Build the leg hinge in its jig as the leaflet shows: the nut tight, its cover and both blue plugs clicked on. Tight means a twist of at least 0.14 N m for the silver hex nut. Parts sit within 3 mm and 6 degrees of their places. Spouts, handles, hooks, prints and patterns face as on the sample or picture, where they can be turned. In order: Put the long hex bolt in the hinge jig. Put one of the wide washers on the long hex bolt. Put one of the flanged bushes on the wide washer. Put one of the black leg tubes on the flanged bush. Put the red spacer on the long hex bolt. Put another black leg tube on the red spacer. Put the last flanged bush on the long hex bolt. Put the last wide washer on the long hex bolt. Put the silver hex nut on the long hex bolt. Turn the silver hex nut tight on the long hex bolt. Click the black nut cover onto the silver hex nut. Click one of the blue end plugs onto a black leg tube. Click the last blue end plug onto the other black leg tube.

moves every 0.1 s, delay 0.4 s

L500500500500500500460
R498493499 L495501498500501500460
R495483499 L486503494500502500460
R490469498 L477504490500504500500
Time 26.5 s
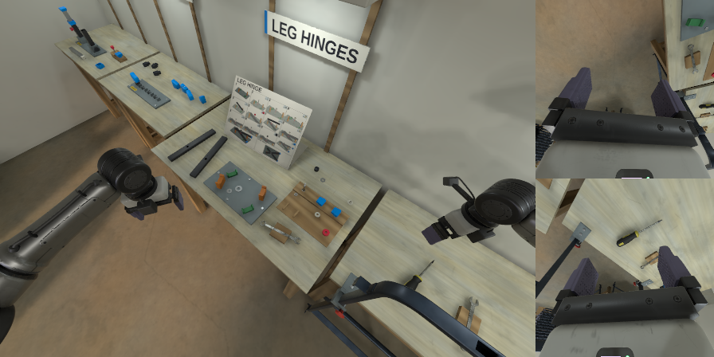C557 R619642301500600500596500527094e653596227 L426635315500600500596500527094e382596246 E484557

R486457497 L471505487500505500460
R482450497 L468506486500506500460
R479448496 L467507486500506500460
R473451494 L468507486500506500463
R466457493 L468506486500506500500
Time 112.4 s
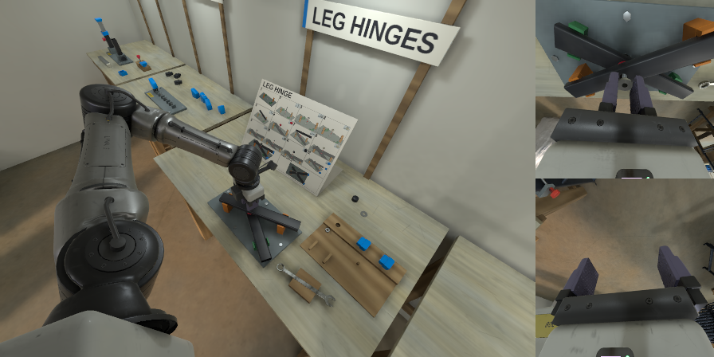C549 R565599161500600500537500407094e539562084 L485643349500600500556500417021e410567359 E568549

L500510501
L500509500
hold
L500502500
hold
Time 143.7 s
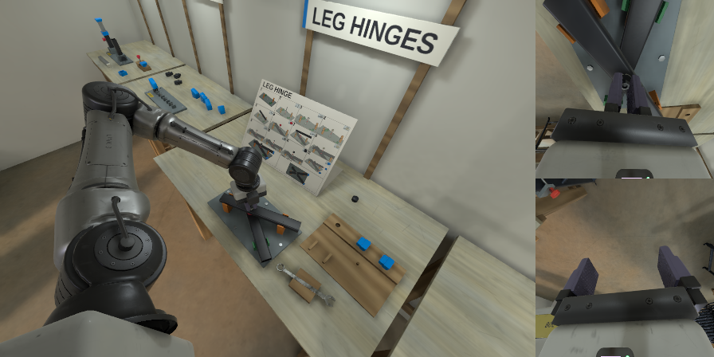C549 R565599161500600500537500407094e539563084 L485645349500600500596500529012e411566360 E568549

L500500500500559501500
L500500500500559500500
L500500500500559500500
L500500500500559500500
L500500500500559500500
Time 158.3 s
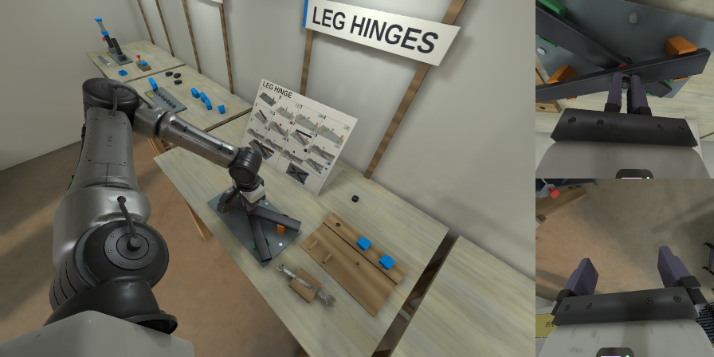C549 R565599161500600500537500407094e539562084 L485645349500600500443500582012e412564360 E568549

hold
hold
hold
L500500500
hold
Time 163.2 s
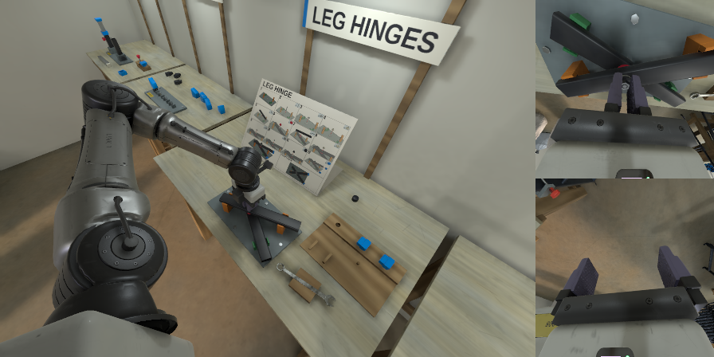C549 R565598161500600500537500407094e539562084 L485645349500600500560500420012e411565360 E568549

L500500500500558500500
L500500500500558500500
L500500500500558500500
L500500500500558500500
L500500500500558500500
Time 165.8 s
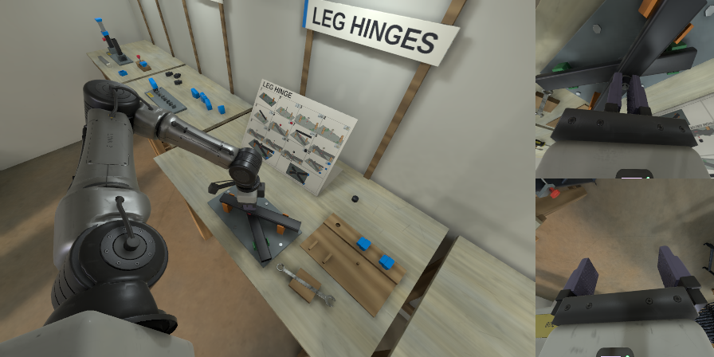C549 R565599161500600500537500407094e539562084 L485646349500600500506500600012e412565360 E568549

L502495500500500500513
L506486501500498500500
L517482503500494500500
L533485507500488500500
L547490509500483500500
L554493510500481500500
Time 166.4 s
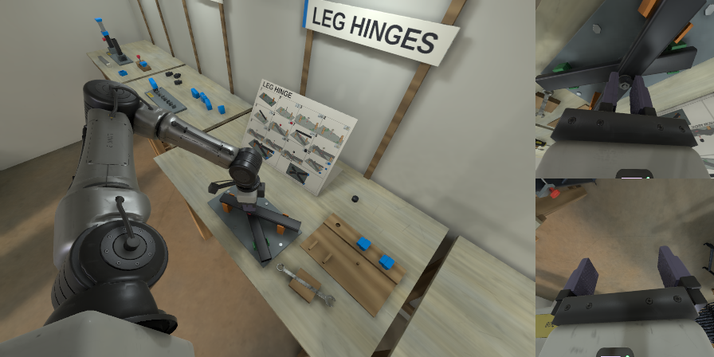C549 R565599161500600500537500407094e539562084 L485645349500600500507500600021e412565360 E568549

L555496510500481500500
L555497510500480500500
L555498510500480500500
L555497510501480499500e550519502
L555498510501480499500
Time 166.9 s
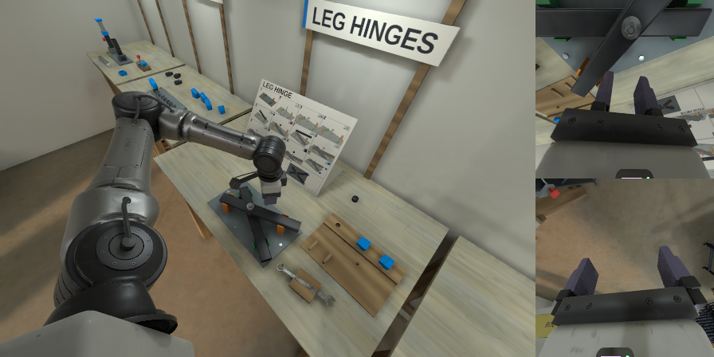C549 R565599161500600500537500407094e539562084 L503638353500600500484500599034e424575365 E568549

L555497511501480500500
L554497511500480500500
L555497510500481500500
L555498511501481499500
L554499511501480499500
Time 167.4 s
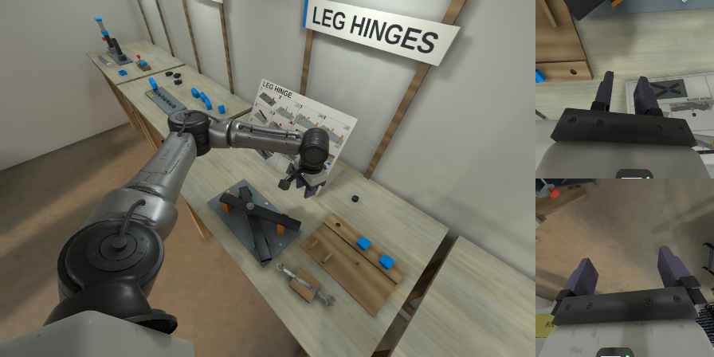C549 R565599161500600500537500407094e539562084 L533636358500600500450500586034e451588367 E568549

L553506511501480500500
L550517510501482500500
L540530508501486500500
L526541505501490499500
L513541503501495499500
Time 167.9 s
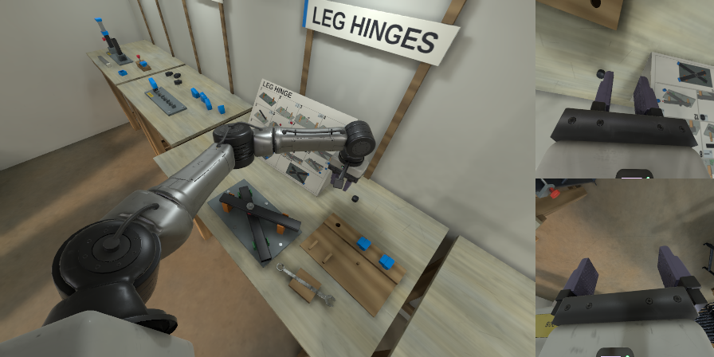C549 R565598161500600500537500407094e539562084 L562635364500600499422500563034e480593361 E568549

L504533503
L501519503
hold
L500502501
hold
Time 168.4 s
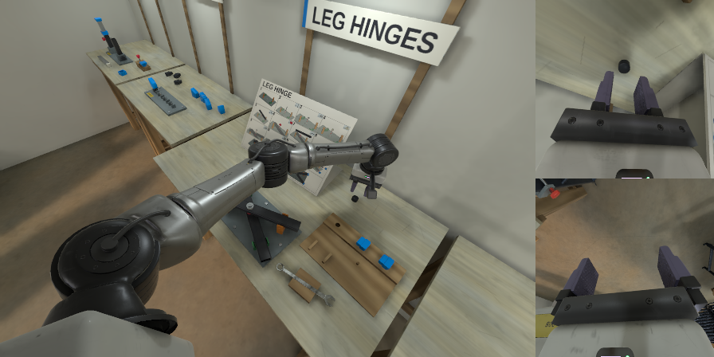C549 R565598161500600500537500407094e539562084 L580650366500600499410500543034e500598349 E568549

L499501500
L499505500
L499512500
L499516500
L500515499
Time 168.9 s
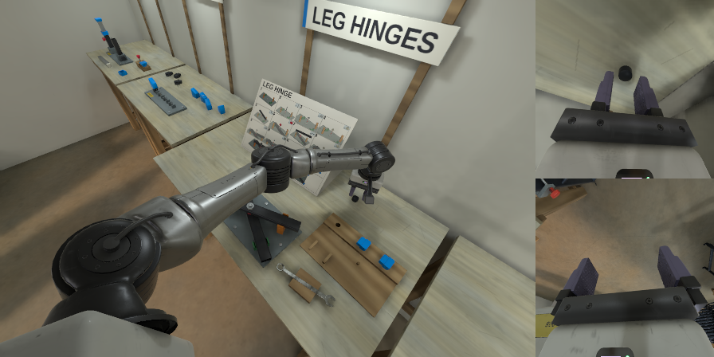C549 R565599161500600500537500407094e539562084 L580655367500600500410500543034e501600347 E568549

L500510499
L500504500
hold
L500500500500500500466
L501500500
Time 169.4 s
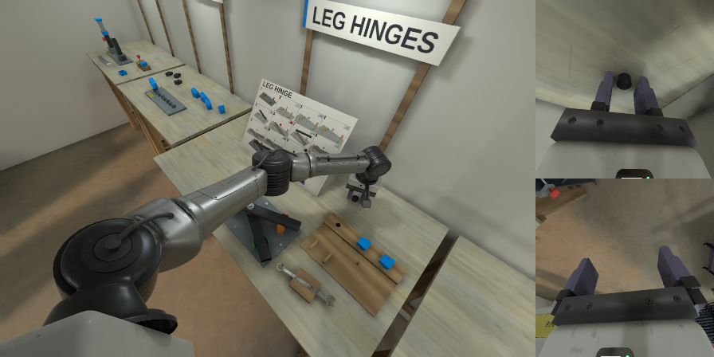C549 R565598161500600500537500407094e539562084 L580660367500600500410500543034e502603346 E568549

hold
L500499500
hold
hold
hold
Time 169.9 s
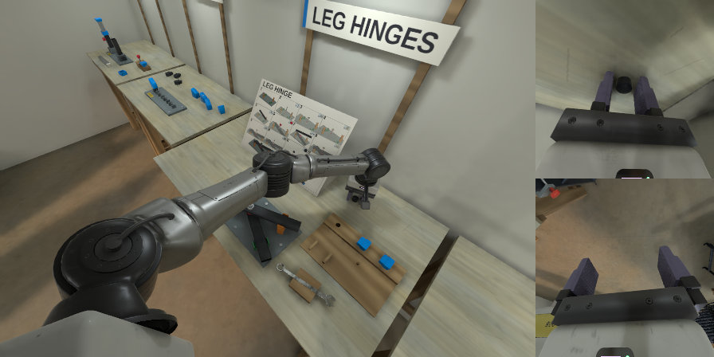C549 R565599161500600500537500407094e539562084 L580662367500600500410500543031e502603345 E568549

hold
L500489500
L500475500e496487508
L498460500500499500500
L495451498
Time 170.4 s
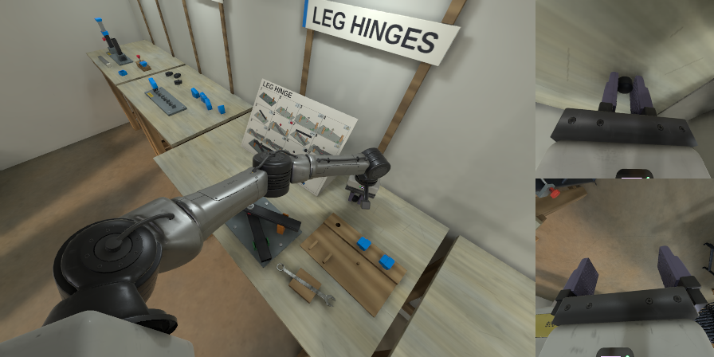C549 R565599161500600500537500407094e539562084 L580661367500600500410500543022e502603346 E568549

L489447495500498500500
L483448492499497500500
L472456487499495501500
L463465483500493501500
L455481479500491501500e457496519
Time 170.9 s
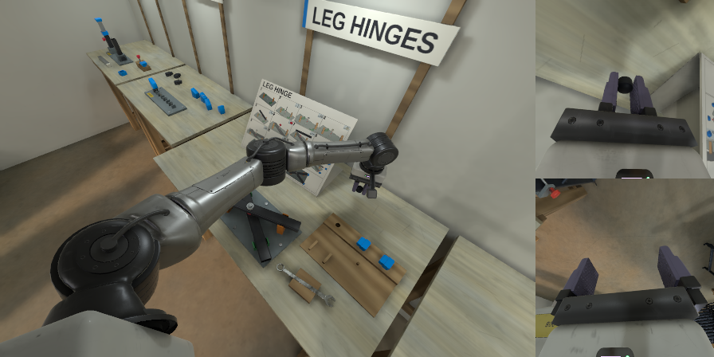C549 R565599161500600500537500407094e539562084 L578644366500600501409500542022e498597350 E568549

L450495476499491501500e454499517
L448504475499491500500e451499515
L448507475499490500500e451499512
L448507475499490501500
L448508475499490501500
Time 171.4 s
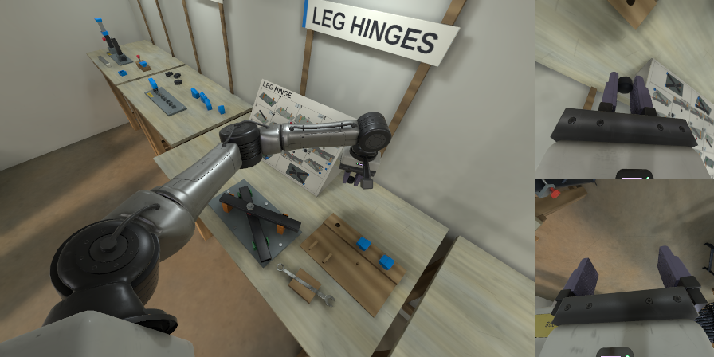C549 R565599161500600500537500407094e539563084 L561626358500600501405500531022e482591360 E568549

L448508475499490500500
L448508475499491500500
L448508476499491501500
L449509476499490501500
L454511478499491500500
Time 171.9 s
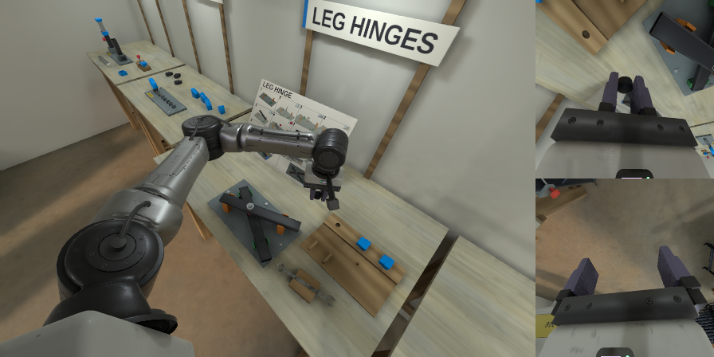C549 R565599161500600500537500407094e539563084 L534629345500600501401500514022e457590366 E568549

L459513480499493500500
L473514487499495501500
L486513493
L496508497500499500500
L499503499
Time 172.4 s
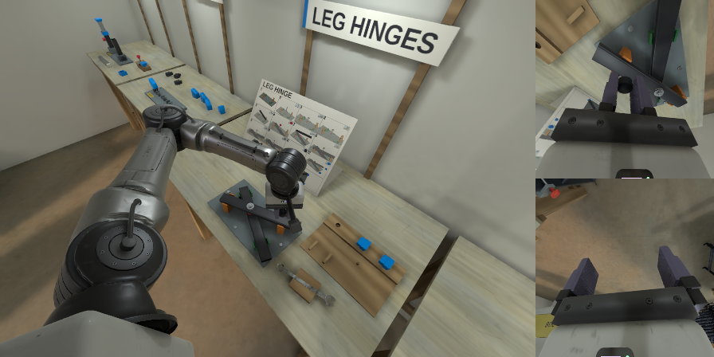C549 R565599161500600500537500407094e539563084 L508633333501600500400501498022e435583367 E568549

hold
hold
B500501500
B497509500
B492523500
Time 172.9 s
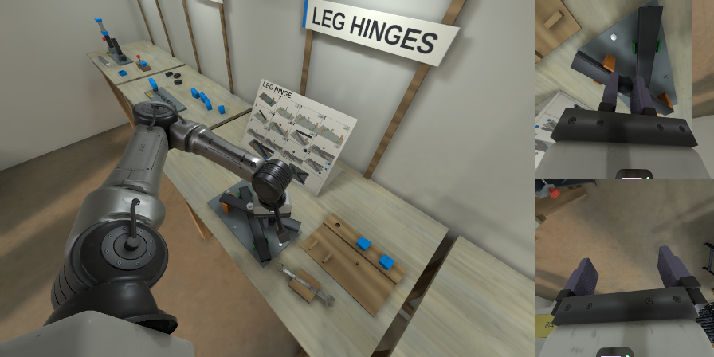C549 R565599161500600500537500407094e539563084 L502638330500600500400500495022e429580366 E568549

B486538500
B483546500
B484545500
B487536500
B492521500
hold
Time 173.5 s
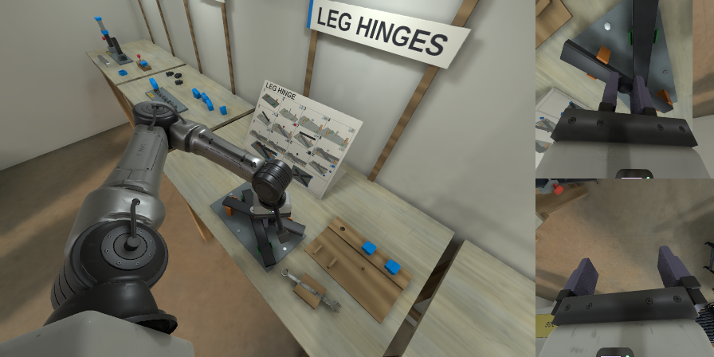C549 R565598161500600500537500407094e538563085 L502638330500600500400500495022e429580366 E568549

hold
hold
hold
hold
hold
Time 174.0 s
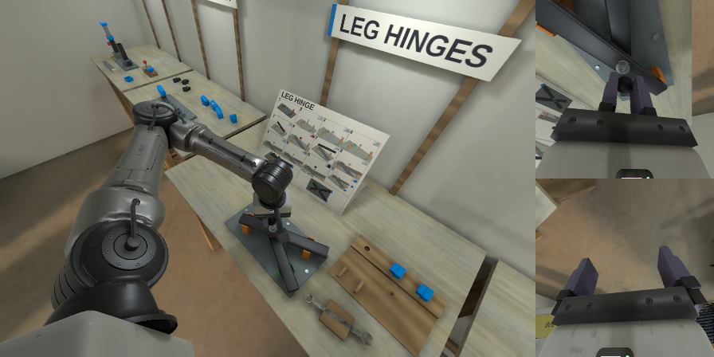C549 R565599161500600500537500407094e539562084 L502637330500600500400500495022e430580365 E568549

hold
hold
L500507500
L499514501
L500516501
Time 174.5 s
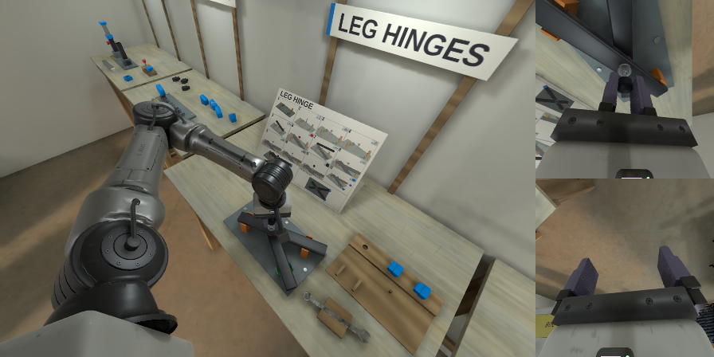C549 R565599161500600500537500407094e539563084 L502638330500600500400500495022e429580366 E568549

L500513500
L500511500
L500509500
L500509500
L500512500
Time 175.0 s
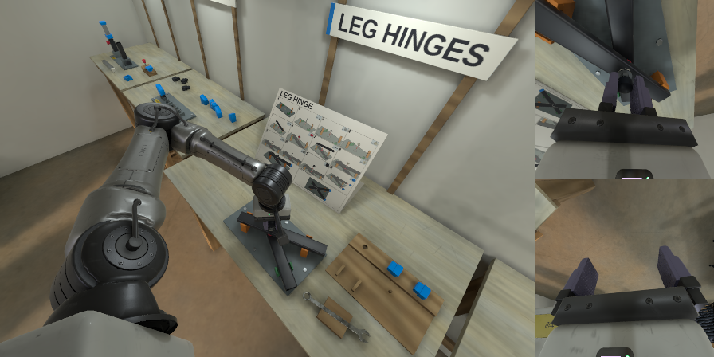C549 R565599161500600500537500407094e539563084 L502642330500600500400500495022e430581366 E568549

hold
hold
L500505500
L500499500
L500498500
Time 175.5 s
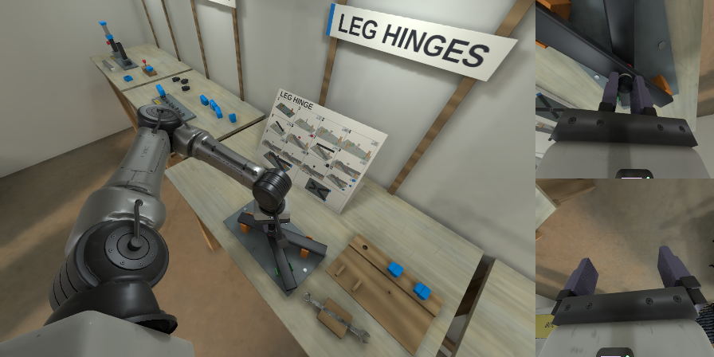C549 R565599161500600500537500407094e539563084 L502645330500600500400500495022e430583365 E568549

hold
hold
hold
L500500500
hold
hold
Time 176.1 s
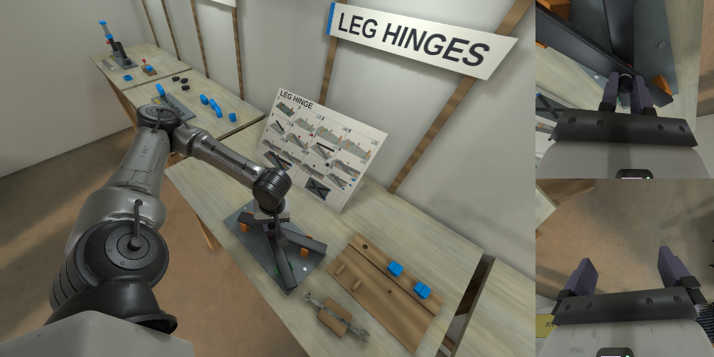C549 R565599161500600500537500407094e539563084 L502645330500600500400500495022e430582366 E568549

hold
L500500500500500500512
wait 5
L501496500500500500512
L505486498500499500500
L514481495500497500500
L532487489500493500500
